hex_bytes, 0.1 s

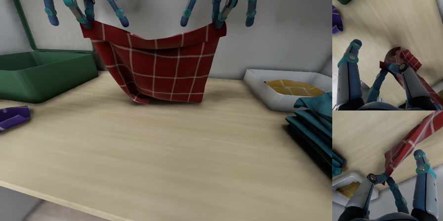R 114 -17 328, -1 98 19, -10 -19 98, 0, tips 0 -6 123, 75 0 122, 0 5 122, -75 0 122. L -168 -16 320, -2 98 19, 3 -19 98, 0, tips 0 6 122, 75 0 122, 0 -6 122, -79 0 121. Base. Head -5 34. Camera 1014, 0 56 83, 100 0 0

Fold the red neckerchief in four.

8398A07A37B67F87F2FFF80080080080080080080080080080080080084B88B7A27B680E7F4FFF800800800800800800800800800800800800800800800800800
